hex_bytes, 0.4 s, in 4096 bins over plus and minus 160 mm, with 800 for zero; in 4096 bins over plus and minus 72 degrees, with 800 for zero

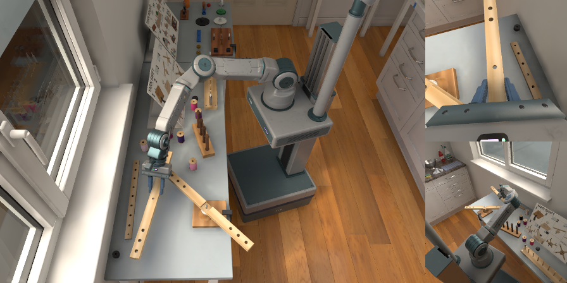R -228 1183 652, -10 84 -53, -98 0 18, 36. Base. Camera 2065, 0 79 61, 100 0 0

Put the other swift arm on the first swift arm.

81E3A273D75580391DFFF800800800
